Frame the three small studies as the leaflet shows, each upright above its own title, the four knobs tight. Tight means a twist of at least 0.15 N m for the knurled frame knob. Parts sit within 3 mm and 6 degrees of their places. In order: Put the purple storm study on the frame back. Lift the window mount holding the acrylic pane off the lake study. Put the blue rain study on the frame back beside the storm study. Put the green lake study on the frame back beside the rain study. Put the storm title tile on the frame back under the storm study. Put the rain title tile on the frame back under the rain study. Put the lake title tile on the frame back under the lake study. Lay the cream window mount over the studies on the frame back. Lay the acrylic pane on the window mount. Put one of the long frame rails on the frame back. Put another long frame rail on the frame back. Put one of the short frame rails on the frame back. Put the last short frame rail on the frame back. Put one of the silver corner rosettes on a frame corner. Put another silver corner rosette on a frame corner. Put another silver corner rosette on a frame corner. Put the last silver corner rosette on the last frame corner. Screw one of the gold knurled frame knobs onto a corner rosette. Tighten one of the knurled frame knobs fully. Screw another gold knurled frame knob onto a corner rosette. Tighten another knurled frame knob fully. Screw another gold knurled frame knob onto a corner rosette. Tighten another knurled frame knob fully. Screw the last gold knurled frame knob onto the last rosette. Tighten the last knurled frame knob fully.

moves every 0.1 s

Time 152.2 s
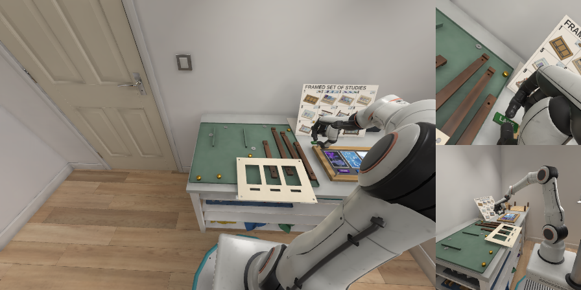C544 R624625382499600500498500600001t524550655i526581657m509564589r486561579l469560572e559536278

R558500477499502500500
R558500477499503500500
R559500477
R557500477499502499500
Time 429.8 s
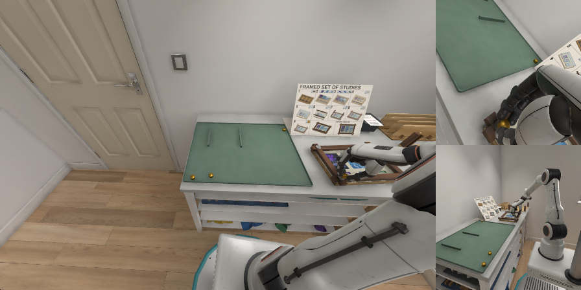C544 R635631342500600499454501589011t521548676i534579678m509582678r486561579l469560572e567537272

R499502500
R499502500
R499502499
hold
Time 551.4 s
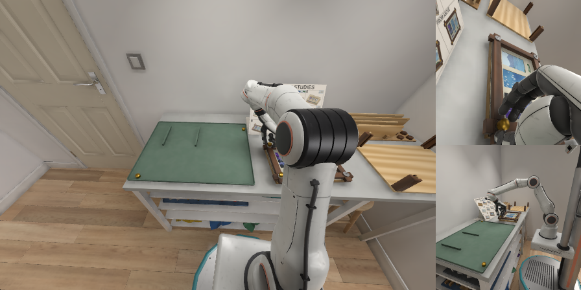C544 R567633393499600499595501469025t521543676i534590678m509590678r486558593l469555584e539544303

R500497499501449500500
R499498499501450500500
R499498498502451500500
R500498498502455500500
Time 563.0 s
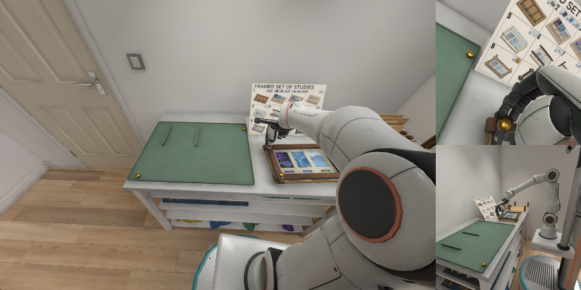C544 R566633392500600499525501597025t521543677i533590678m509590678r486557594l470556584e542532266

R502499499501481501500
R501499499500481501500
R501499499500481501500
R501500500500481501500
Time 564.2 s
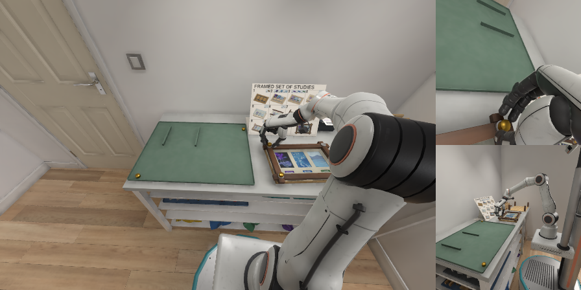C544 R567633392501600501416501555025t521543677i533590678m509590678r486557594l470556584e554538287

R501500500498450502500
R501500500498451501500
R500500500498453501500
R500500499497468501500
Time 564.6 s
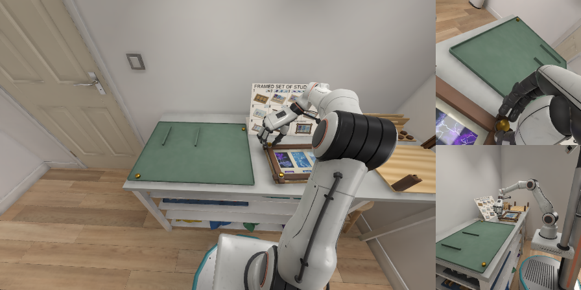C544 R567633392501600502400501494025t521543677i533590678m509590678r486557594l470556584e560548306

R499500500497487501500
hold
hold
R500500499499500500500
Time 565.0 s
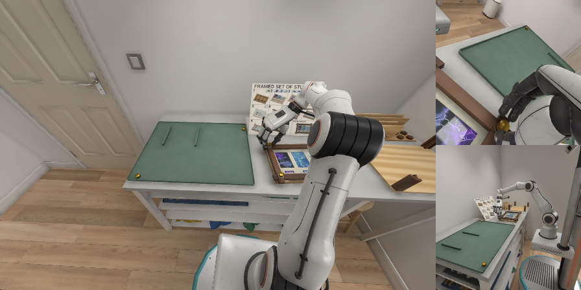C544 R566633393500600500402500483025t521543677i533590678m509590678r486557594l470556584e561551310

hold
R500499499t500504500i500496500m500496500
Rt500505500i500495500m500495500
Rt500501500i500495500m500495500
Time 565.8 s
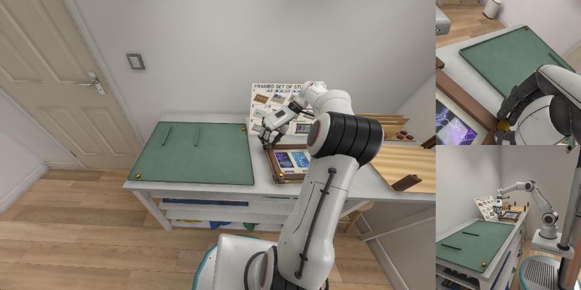C544 R566633393500600500402500482015t521543677i534580678m509581678r486557594l470556584e561552310

Ri500494500m500501500
Rt500504499i500499499m500499499
Rt501509498i499498498m500497498r500500498l500500499
Rt501510498i499497498m500495498r500500496l501500496
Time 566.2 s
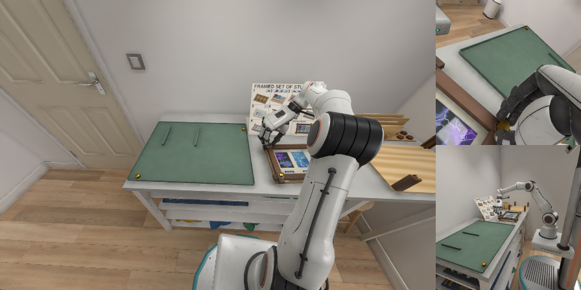C544 R567633393500600500402500482013t521545677i534579678m509581678r486557593l470556584e561552310

Rr500500496l501501496
R500499499500506500500t501509498i499496499m500495498r500500496l501501496
R500499499500523499500r500500496l501501496
R500499498500539499500r500500496
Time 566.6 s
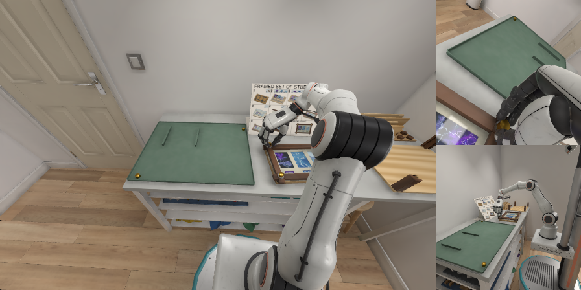C544 R566633393500600499400500505013t521545677i534578678m509581678r486557587l470557578e560549307

R500498498501548500500t501511497i499495498m499494497r500501496l500501497
R500498498502551500500t502512497m499493497r500501496l500501497
R501498498502549499500r500501496l500501497
R500498498502545499500r500501496l500501497
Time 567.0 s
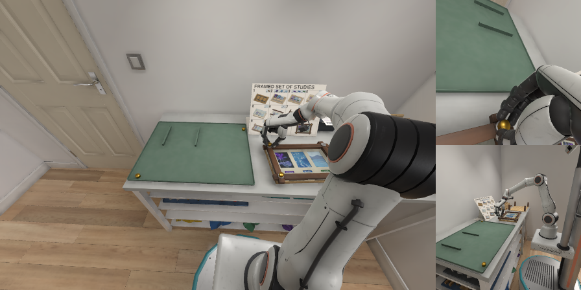C544 R567634393499600498423501564012t520546677i534578678m509581678r486558583l470558575e554539289

R500498498502541499500i499495498
R500498497502535498500r499502498l500501498
R499498497502530498500
R499498497501528498500
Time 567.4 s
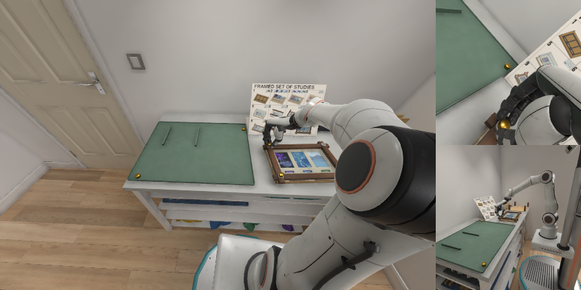C544 R567634393499600499472501596012t520547677i534578678m509582678r486560580l469559572e547534275

R499498497501525499500i498494498m500491496r500502499
R499498498501522499500
R499498498501520499500
R499498498500519498500
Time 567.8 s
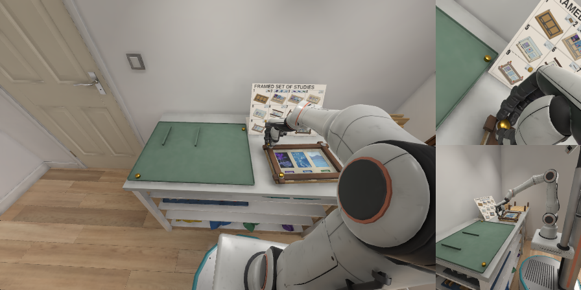C544 R567634393499600500502500600012t521547677i534579678m509582678r486561579l469559572e543533268

R499498498500519498500m499492497
R499498499500519499500
R499498499500519499500
R499498499500519499500
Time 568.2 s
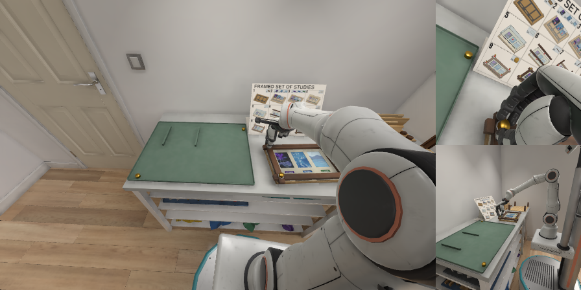C544 R567634393499600500534500594012t520547677i534579678m509582679r486561579l469559572e542532266

R499498499500519499500
R499498499500520499500t503510497m500491496
R499498499500520499500
R499498499499523499500
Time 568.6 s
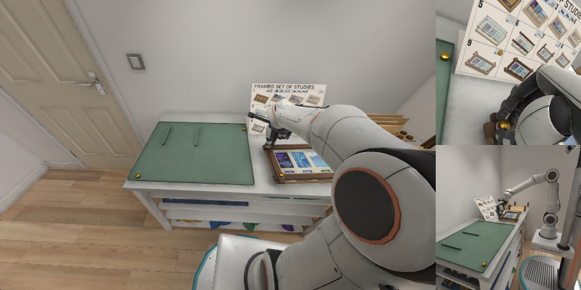C544 R567634392499600500560500580012t521547676i534579678m509582679r486561579l469559572e541532267

R499498499499530499500
R499497500499536499500
R499498500499541499500
R499498500499545499500
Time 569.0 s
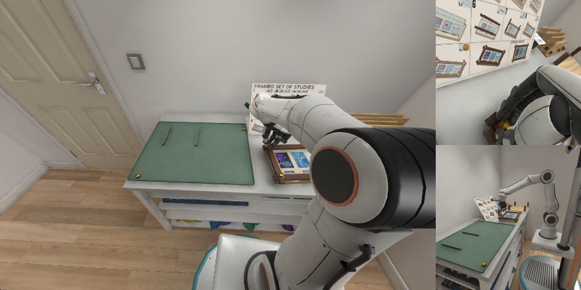C544 R567634392499600500590501543012t521547676i534579678m509582679r486561579l469559572e540534277

R499498500499549499500
R499498500499551499500
R499498500499551499500
R499498500499551499500
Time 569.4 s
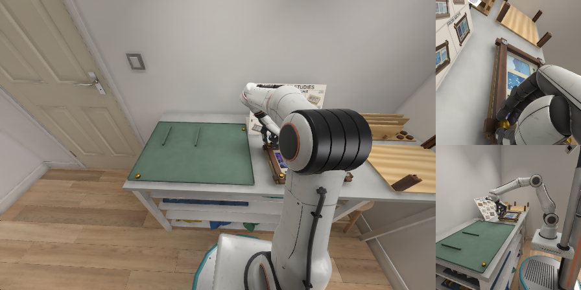C544 R567634392500600501592500461012t521547676i534579678m509582679r486561579l469559572e538541298

R500498500499551500500
R500498500499552501500
R500499500499554501500
R499499500499554500500
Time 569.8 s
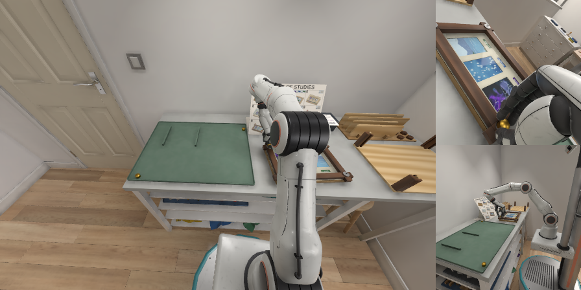C544 R567634392501600500537500407012t522547676i534579678m509582679r486561579l469559572e542555317

R499499500500547500500
R499499500500527501500
Rt501508498m499490496
hold
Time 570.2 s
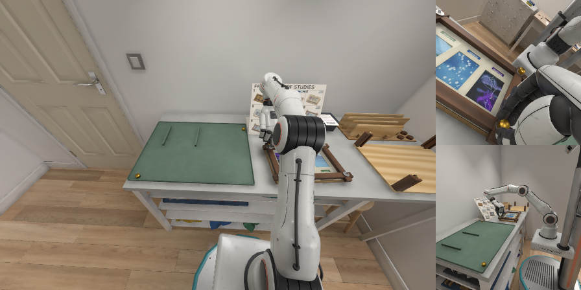C544 R567634392501600499504499400012t522547676i534579678m509581679r486561579l469559572e548562324

hold
Rt500506498i499495498m500494497
Rt500501500i500499500m500499500
Rt500499500i500501500m500501500
Rt500499500i500502500m500501500
Rt500498500i499502500m500502500
Rt500497500i499502500m500502500
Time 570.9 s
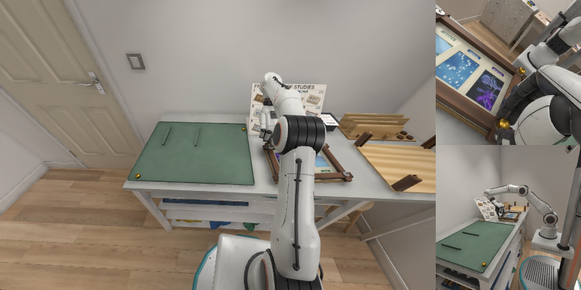C544 R567633392500600499504499400016t522546676i534582679m509583679r486561579l469559572e548562324

Rt500495500i500508499m500508499r500499502l500499502
Rt500497500i500509499m500507499r500495505l501497507
Rt499500500m500504499r500497508l500498505
Ri500502500r500499505l501497505
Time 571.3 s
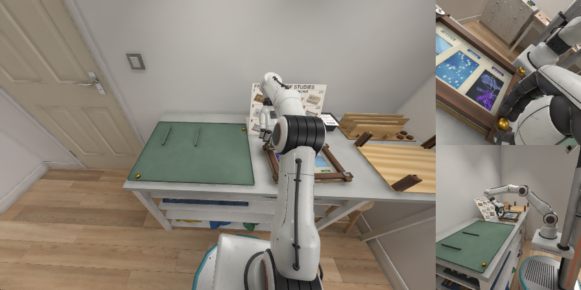C544 R566633392500600500504500400028t522541676i534592678m509591678r486557585l469557577e548562324

Ri500499500r500500503l501499506
Rr500500503
R501500498500494500500i500499500l500501504
R501500498500474500500r500500503l500500502
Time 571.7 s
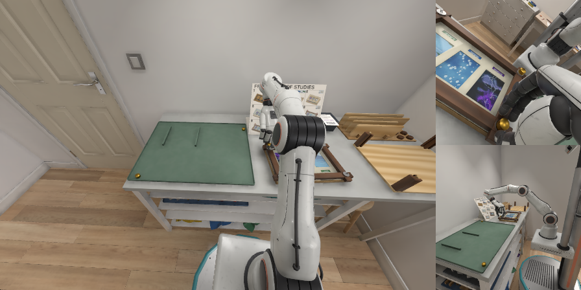C544 R567634392500600499508499400026t521543676i534591678m509590678r486557589l470556583e547561324

R500498499500455501500r500500503
R499497500500447500500r500500503l501500501
R499498500501446500500r500500503
R499498499501447500500
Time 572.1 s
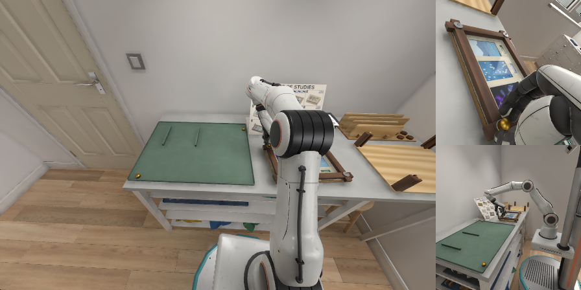C544 R567634392499600499565500424026t521543676i534590678m509590678r486557593l470556584e540550311

R499497499501448500500
R499497499501449499500
R499498499501450499500
R500498498501450500500
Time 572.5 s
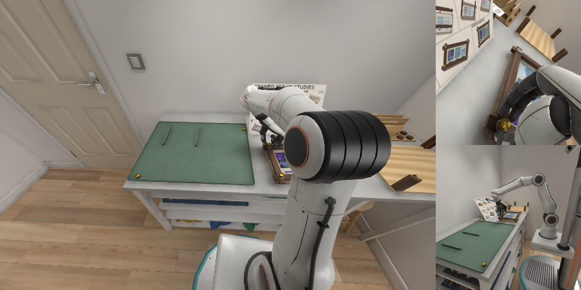C544 R567634393500600499600500501026t521543676i534590678m509590678r486557594l470556585e539538290

R500498498501451501500
R500497498501455501500
R500498498502460500500
R500498498502463501500
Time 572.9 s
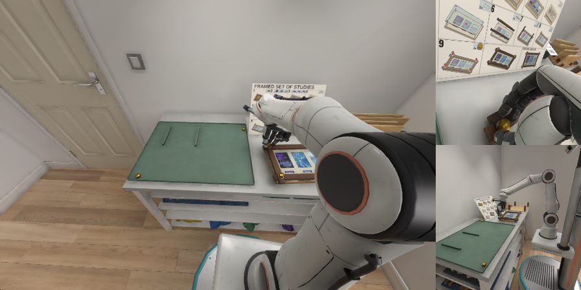C544 R566634393500600498577501564026t521543676i534590678m509590678r486557594l470556585e541533273

R501498498502470501500
R502498499502477501500
R501499499501480501500
R501499499501481501500
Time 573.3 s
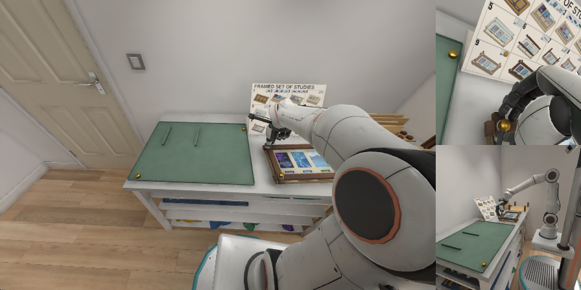C544 R566634392500600499547501588026t521543676i534590678m509590678r486557594l470556585e541532267

R502499499501481501500
R502499499501481501500
R501499499501481501500
R501499499501481501500
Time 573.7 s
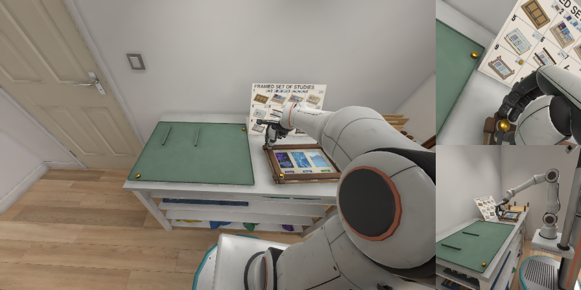C544 R566634392500600499519501598026t521543676i534590678m509590678r486557594l470556585e542532266

R501499499500482501500
R501500499500482501500
R501500499500481501500
R501499499500478501500
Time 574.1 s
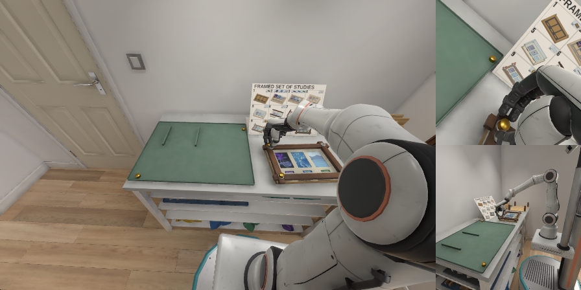C544 R567634392501600499491501600026t521543676i534590678m509590678r486557594l470556585e544533269

R501499500500475501500
R501499500501473502500
R501500499500472502500
R500500499499467501500
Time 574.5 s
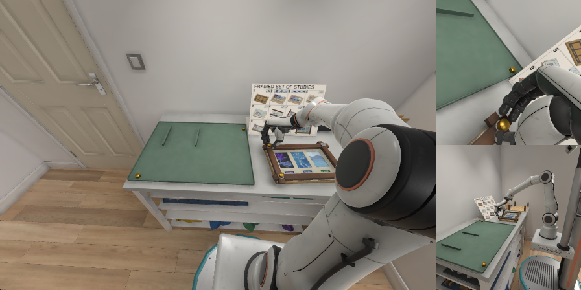C544 R567633392501600500453500588026t521543676i534590678m509590678r486557594l470556585e548534277

R500500500499461501500
R501501500499456502500
R501501499499452502500
R501500499498450501500
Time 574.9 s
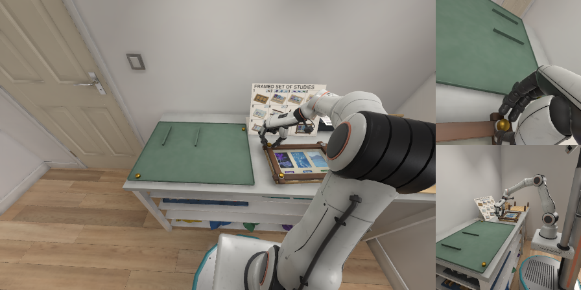C544 R567633392501600502409500542026t521543676i534590678m509590678r486557594l470556585e556541293

R500500499498451501500
R500501500497457501500
R500502500497473501500
R500503499
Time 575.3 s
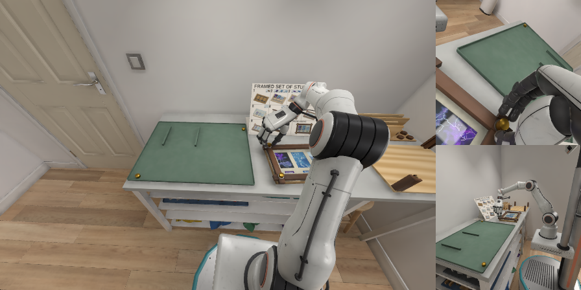C544 R567634392500600502401500483026t521543676i534590678m509590678r486557594l470556585e560551309

hold
R500500499
hold
hold
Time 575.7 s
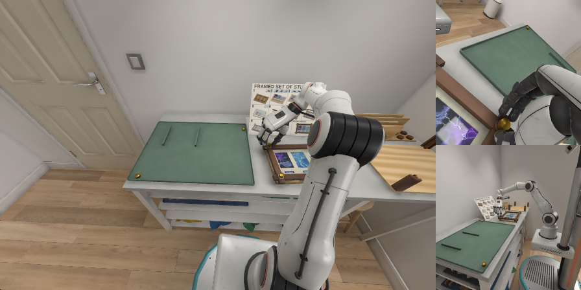C544 R567634392500600500402500482026t521543676i534590678m509590678r486557594l470556585e561552310

Rt500502500i500498500m500497500
Rt500504500i500496500m500495500
Rt500504500i500496500m500495500
Rt500504500i500496500m500495500
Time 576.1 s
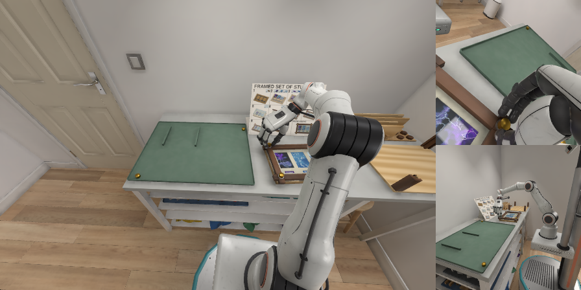C544 R567634392500600500402500482019t521545677i534587678m509586678r486557594l470556585e561552310

Rt500499500i500496500m500495500
Ri500496500m500495500
Ri500495500m500499500
Ri500495500
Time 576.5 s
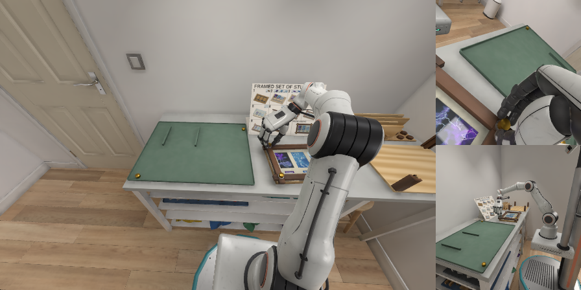C544 R567634392500600500402500482016t521544677i534582678m509582679r486557594l470556585e561552310

Ri500495500
Rt500504499i499499499m500497499
Rt501507498i499498498m500495498r500500497l500500498
Rt501510498i498496498m500494498r500500496l501500496
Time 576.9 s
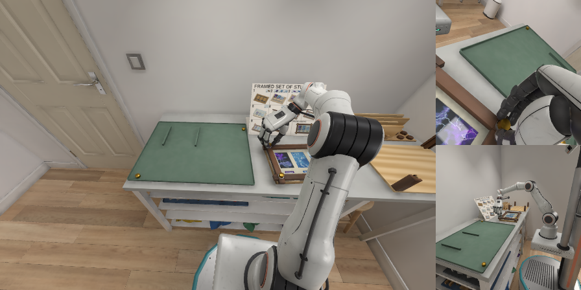C544 R567634392500600500402500482014t521546676i534581678m509581678r486557593l470556584e561552310

R500499499500503500500t500507498i499496499m500496498r500500496
R500499499500519500500r500500496l501501496
R500499499500536499500r500500496l501501496
R500498499501546499500t501508498m500495498r500500496
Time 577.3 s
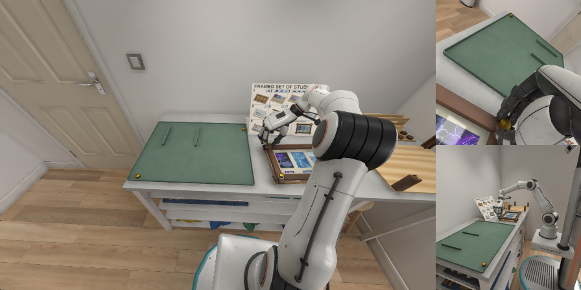C544 R566635392500600499400500501013t521546676i534580678m509581678r486557588l470556580e560547304

R500498499502549499500t502509498r499501496l500501497
R501498499502549499500t502510498i499496499m500494498r499501496l500501497
R500498499502546499500r500501496l500501497
R500498498503542499500i499496498r500501497l500501497
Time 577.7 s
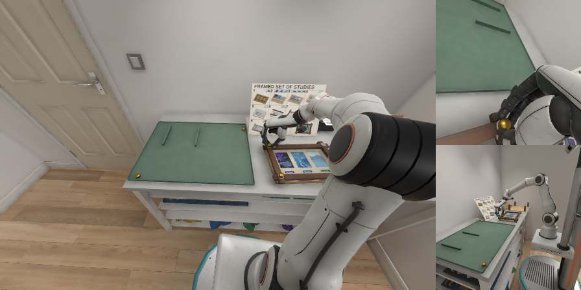C544 R567635393499600497431502573012t521547676i534580678m509581678r486558583l470558575e553537286

R500498498503536499500
R500498498502532499500r499502498l500501498
R499498499501529498500
R499498499501525498500
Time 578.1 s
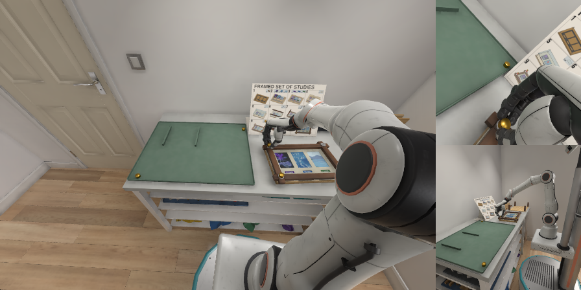C544 R567635392499600499475501597012t521547676i534580678m509582678r486559580l469559572e546533273

R499498499501521498500m499493497r500502499
R500498499501519499500
R499498499501519499500
R499498499500519499500
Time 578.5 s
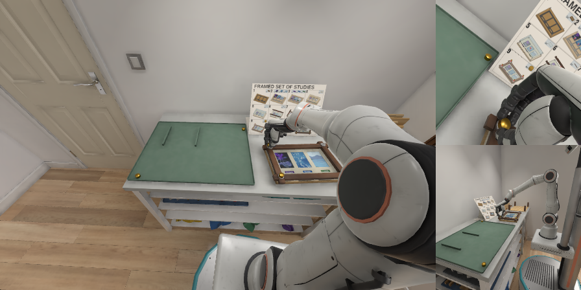C544 R567635392499600500506501600012t521547676i534580677m509581678r486561579l469559572e543533268

R499498499500519499500
R499498500500519499500
R499497500500519499500
R499498499500518499500
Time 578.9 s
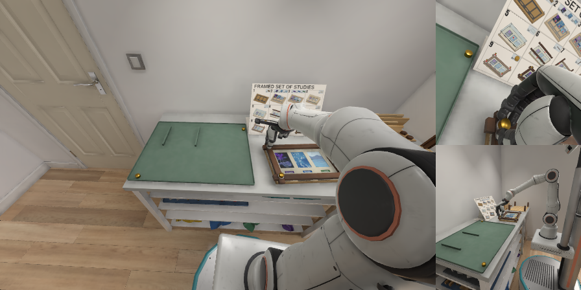C544 R567635392499600499531501595012t520547676i534580677m508581678r486561579l469559572e542532266

R499498500500519499500
R499498500500522499500
R499498500500526498500
R499497500500528498500
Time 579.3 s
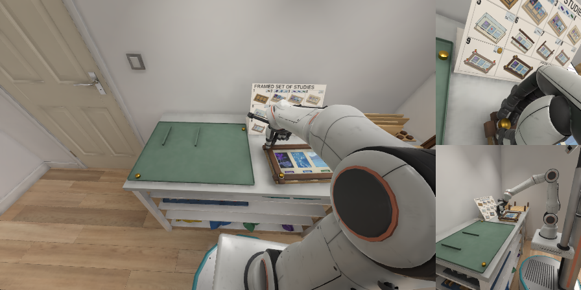C544 R567635392499600500563501578012t520547676i534580677m508582678r486561579l469559572e541533268

R499497500500532499500
R499498500499540499500
R500498501499546499500
R500497501499549499500
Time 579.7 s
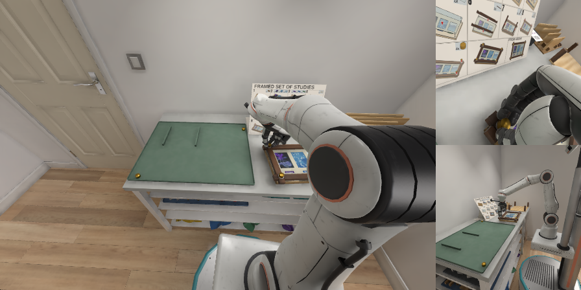C544 R567635392499600501595501531012t521548676i534581678m508582678r486561579l469559572e540535280

R499497500499544499500
R499498500499524499500
R499498500499508500500
hold
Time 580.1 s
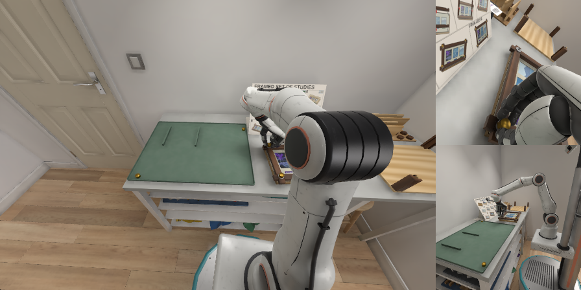C544 R567635392500600501599500490012t520548676i534581678m508582679r486561579l469559572e538539293

Rt503508498i499496499m500492496
R500498500500506500500t504512496i499494498m500490495r499500500l500500501
R500498500500525500500t504520493i498490497m499486493
R500498500500543500500t504521493
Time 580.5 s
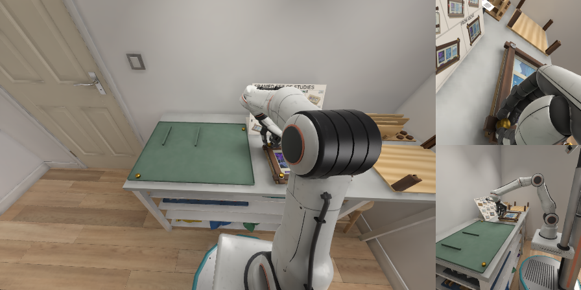C544 R567635392500600500597500474011t521548676i534580678m509582678r485561580l469559573e538541298

R500498500499550500500m499486493l501500500
R501498500499545500500
R500498500500526500500i498490496
hold
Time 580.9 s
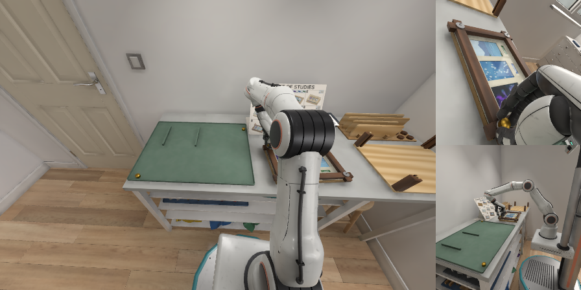C544 R567635392500600500565500424010t521549676i534580678m508581678r485561580l469559572e540551313

R500498499
hold
Rt502518494i498491497m500488494r500501499
Rt501511497i498495498m500493497
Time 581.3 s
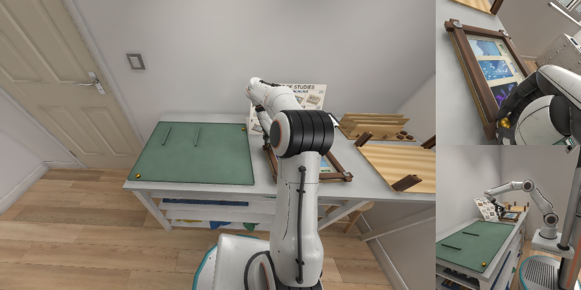C544 R567635392500600500565500424010t522549676i534580678m508580678r485561580l469559572e540551313

Rt500503499i500499499m500498499r500500499
Rt500499500i500501500m500501500r500499500l500500501
Rt500499500i500501500m500501500l500500501
Rt500498500i500501500m500501500l501500500
Rt500498500i500502500m500502500l501500500
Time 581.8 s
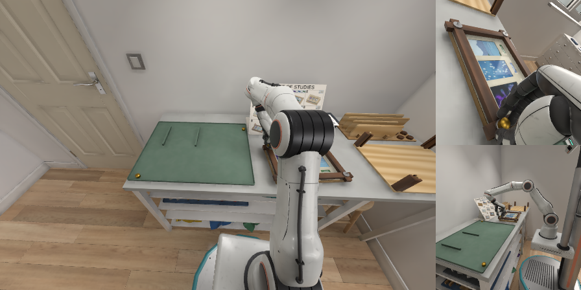C544 R567634392500600500565500424016t521546676i535583678m508583678r486560580l469559573e540551313

Rt500495500i500507500m500507499r500499502l500499502
Ri499508500m500508499r500496505l501496504
Rt500499501i499505500r500498508l502496505
Rm500501500l502497505
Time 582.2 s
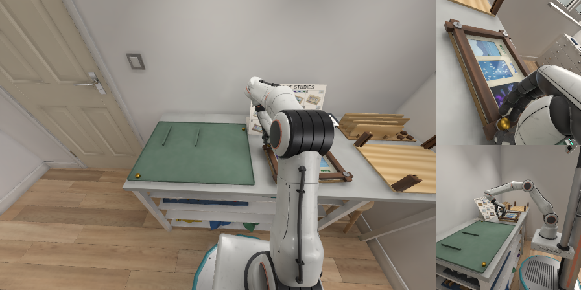C544 R567634392500600500565500424027t521542677i534590678m508591678r486557586l470555578e540551313

Rt500501500r500500504l501498504
R500498499r500500503l500501505
R500497499500494500500r500500503l500501504
R500497499500475500500r500500503l500501504
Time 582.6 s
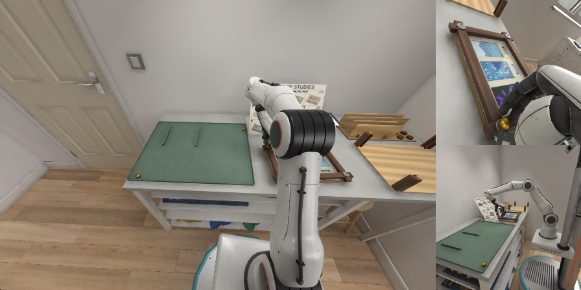C544 R567634392500600500567500426025t521543676i534590678m508590677r486557590l469555583e540550312

R500498498500457500500r500500503l501500502
R499498498500450500500
R499498499500449501500
R500498499501450501500r500500501
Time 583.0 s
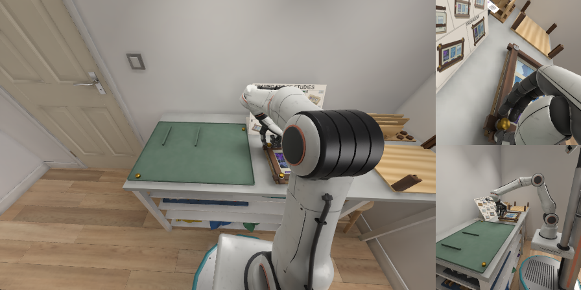C544 R567634392499600499600501496026t521543676i534590678m508590677r486557593l470555585e538540295

R500498499501450500500
R500498498501451500500
R500498498502453501500
R500498498502461501500
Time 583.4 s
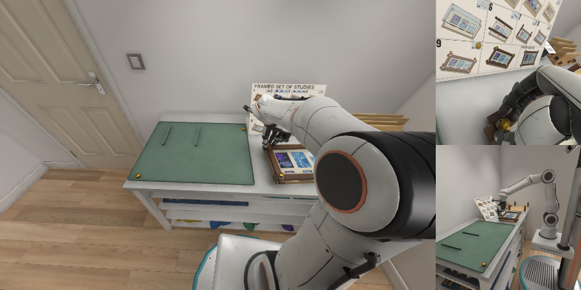C544 R566634392500600498578501562026t521543676i534590678m508590677r486557594l470555585e540533275

R500498498502467501500
R500499498501471501500
R501498498502475501500
R502498499502478501500
